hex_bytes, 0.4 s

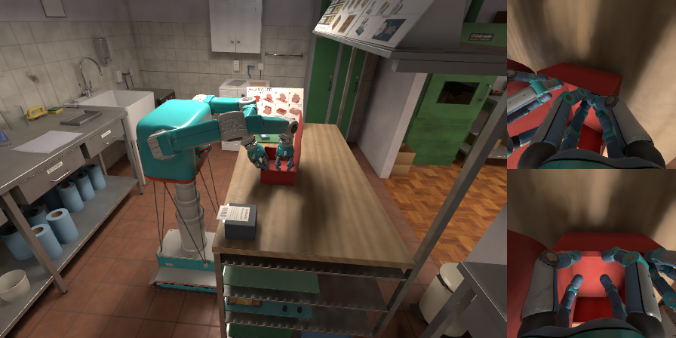R 160 594 1002, 2 100 9, -63 -5 78, 42, tips 0 -28 123, 28 0 122, 0 28 123, -28 0 123. L 72 598 998, 52 86 3, -65 41 -64, 0, tips 0 0 121, 9 0 123, 0 -7 125, -8 0 125. Base. Camera 688, 1 52 85, 100 -3 0

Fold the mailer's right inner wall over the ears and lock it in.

800802822800800800D938008767D37658007C580073D7BE8B68007BE7FF80E816800800800FFF800800800800800800800800800800800800800800800
